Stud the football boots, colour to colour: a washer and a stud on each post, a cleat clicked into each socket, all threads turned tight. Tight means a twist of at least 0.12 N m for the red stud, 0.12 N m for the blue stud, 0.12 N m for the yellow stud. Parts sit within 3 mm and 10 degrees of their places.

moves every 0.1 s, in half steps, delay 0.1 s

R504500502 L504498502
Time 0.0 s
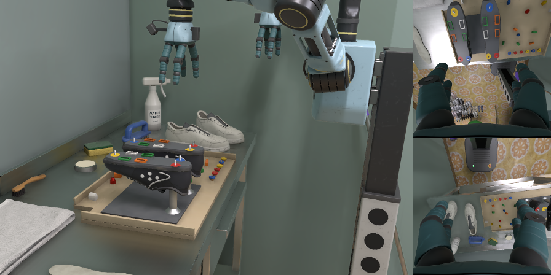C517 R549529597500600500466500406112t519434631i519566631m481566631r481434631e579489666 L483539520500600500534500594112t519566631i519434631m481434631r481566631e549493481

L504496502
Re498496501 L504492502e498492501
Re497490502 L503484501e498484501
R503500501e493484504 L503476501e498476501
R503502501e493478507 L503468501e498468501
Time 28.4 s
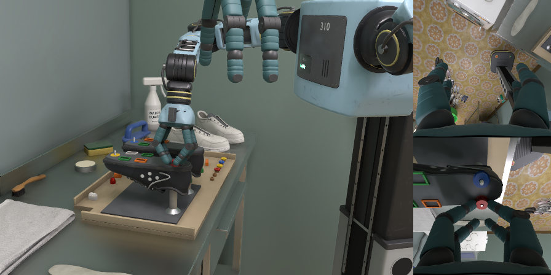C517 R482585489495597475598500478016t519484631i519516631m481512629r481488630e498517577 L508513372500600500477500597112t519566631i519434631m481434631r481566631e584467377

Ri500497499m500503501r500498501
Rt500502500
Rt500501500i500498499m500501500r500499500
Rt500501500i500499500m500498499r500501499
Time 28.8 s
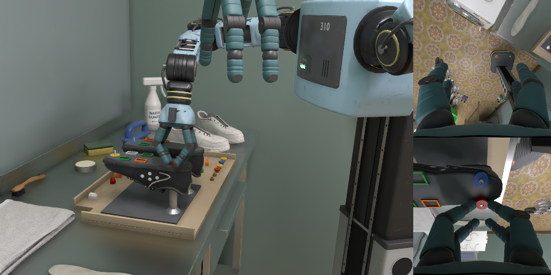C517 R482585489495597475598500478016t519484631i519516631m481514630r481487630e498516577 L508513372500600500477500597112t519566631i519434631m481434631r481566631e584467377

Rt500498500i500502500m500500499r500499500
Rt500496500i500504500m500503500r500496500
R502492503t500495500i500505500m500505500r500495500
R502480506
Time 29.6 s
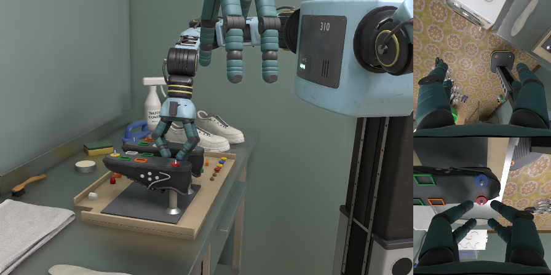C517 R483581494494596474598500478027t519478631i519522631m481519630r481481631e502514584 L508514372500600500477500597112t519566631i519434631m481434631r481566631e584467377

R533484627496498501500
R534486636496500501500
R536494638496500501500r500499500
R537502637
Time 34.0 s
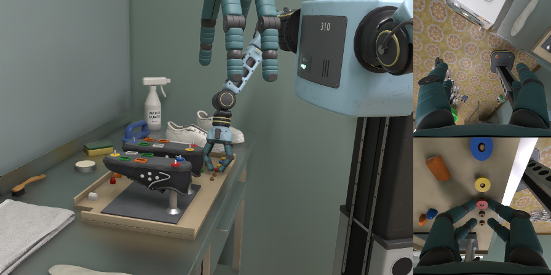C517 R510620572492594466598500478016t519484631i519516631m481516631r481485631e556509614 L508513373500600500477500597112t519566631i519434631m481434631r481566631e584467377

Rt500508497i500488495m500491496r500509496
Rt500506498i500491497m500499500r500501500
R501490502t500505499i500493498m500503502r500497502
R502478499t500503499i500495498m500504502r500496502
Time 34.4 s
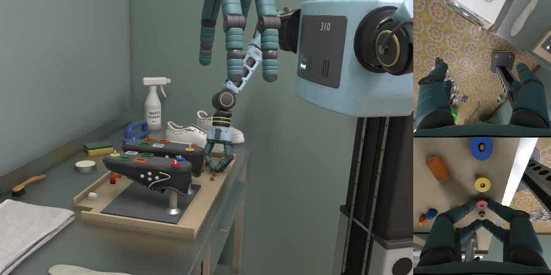C517 R510620572492594466598500478015t519484631i519516631m481508628r481493628e556509614 L508513373500600500477500597112t519566631i519434631m481434631r481566631e584467377

R500460493i500495499m500505502r500496502
R496442483t500502500i500496499r500496502
R488420467500496500500i500497499m500504501r500496501
R480404453500494500500
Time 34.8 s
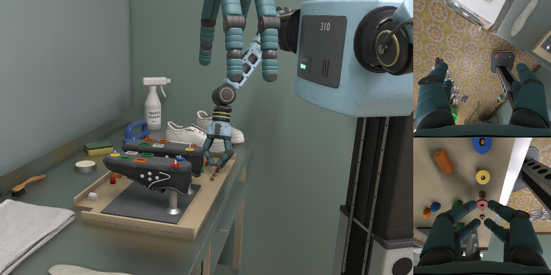C517 R510613570492594466598500478016t519484631i519516631m481512630r481488630e561506614 L508513373500600500477500597112t519566631i519434631m481434631r481566631e584467377

R474394438500492500500t500502499
R471392428500490500500i500497499r500498500e506504498
R467398416500490500500m500501500
R463406409500490500500t500501500
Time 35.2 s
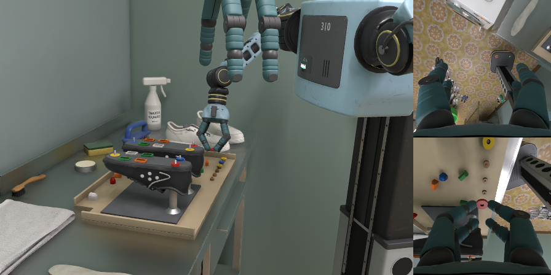C517 R505596560494594467598500483016t519484631i519517631m481514630r481486630e563505614 L508513373500600500477500597112t519566631i519434631m481434631r481566631e584467377

R459420400499490498500t500503500i500495499m500498500r500502500
R457436394497490499500t500505499i500492498m500496499r500505499
R456458397498492501500i500493498r500504499
R462476405498494501500t500504498i500494498m500499499
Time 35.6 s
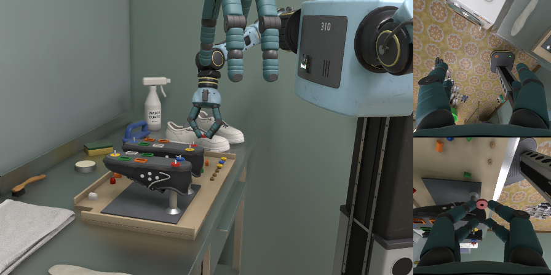C517 R498583544496594466599500488016t519484632i519516631m481512630r481488630e549509614 L508513373500600500477500597112t519566631i519434631m481434631r481566631e584467377

R470490424498496501500i500495498m500501500r500499500
R479496444t500502499i500496499m500502501r500498501
R488498467i500496499m500502501
Ri500497499m500502501r500498501
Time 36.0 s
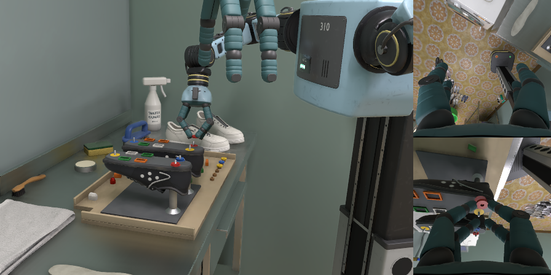C517 R492582531497594466600500490016t519484631i519517631m481513630r481488630e536512611 L508513372500600500477500597112t519566631i519434631m481434631r481566631e584467377

R501500497
Rt500501500r500498500
R503500501m500501500
hold
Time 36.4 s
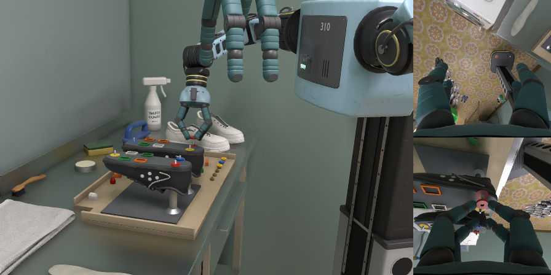C517 R492582530497594466600500490017t519484631i519517631m481514630r481486630e536512610 L508513373500600500477500597112t519566631i519434631m481434631r481566631e584467377

R503502501
R503508501
R503512501500498500500
R503512501
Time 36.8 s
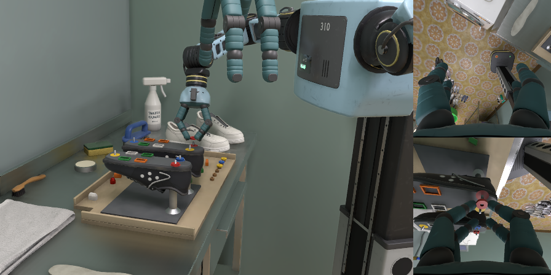C517 R492582530497594466600500490017t519483631i519517631m481514630r481485630e536512610 L508513373500600500477500597112t519566631i519434631m481434631r481566631e584467377

R503510501
R503510501
R503508501
R501508502
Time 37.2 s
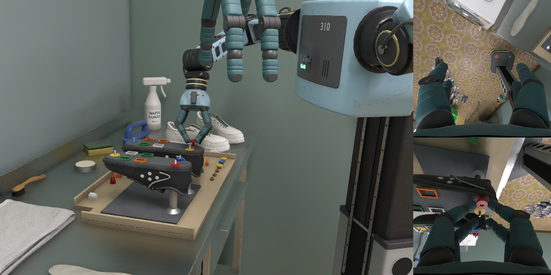C517 R492584530497594466600500491017t519483631i519517631m481514630r481485630e535512610 L508513373500600500477500597112t519566631i519434631m481434631r481566631e584467377

hold
hold
hold
Rt500501500i500499500
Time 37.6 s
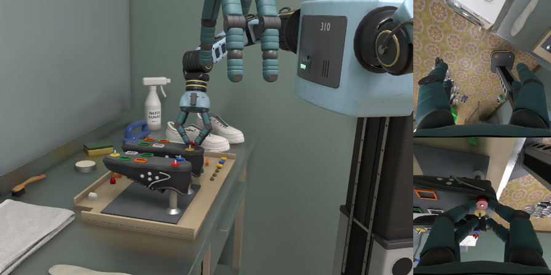C517 R492585530497594466600500491017t518484631i519517631m481514630r481485630e535512610 L508513372500600500477500597112t519566631i519434631m481434631r481566631e584467377

Rt501500500i500501500
Rt500498500i500502500m500502500r500498500
R503500501t500495500i500504500m500505500r500495500
R503488501t500494500i500504500m500505500r500495500
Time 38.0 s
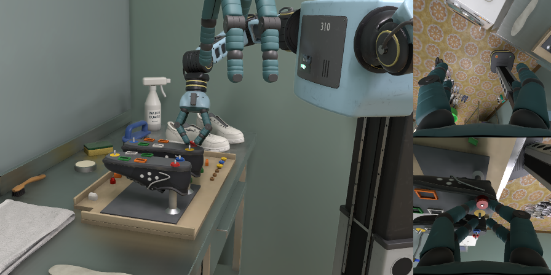C517 R492585530497594466600500491019t519483631i519518632m481515630r481484630e535512610 L508513372500600500477500597112t519566631i519434631m481434631r481566631e584467377

R502472503
R510458518500502500500m500503500r500498500
R519456535r500498501
R532476565503504501500m500502501
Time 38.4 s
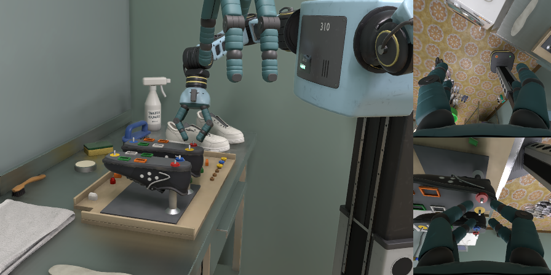C517 R492581532497594466600500491028t519477631i519522632m481520630r481480630e539511612 L508513373500600500477500597112t519566631i519434631m481434631r481566631e584467377

R542504587504504499500t500501500
R549534600504506499500r500499500e604482514
R548554603506508498500i500500499e597484507
R544568601506508498500
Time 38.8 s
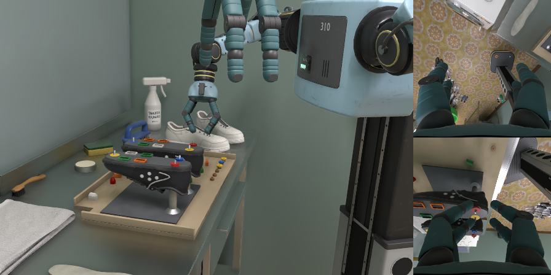C517 R499582546496594468599500488027t519478631i519522632m481522631r481479631e556507614 L508513373500600500477500597112t519566631i519434631m481434631r481566631e584467377

R542574597506508498500
R540580594506508498500
R539584590507508500500
R537586586507508500500e516492499
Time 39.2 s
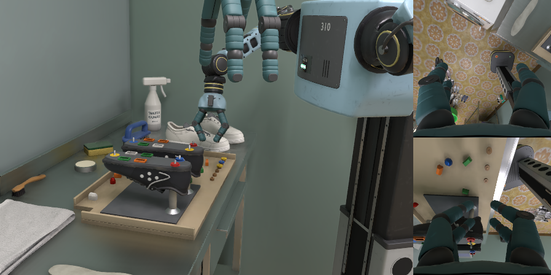C517 R506595562495595470599500483027t519478631i519522631m481522631r481478631e565504614 L508513373500600500476500597112t519566631i519434631m481434631r481566631e584467377

R535586583507508500500e504500499
R531580574e493508500
R524572561504504499500e487510502
R517556546
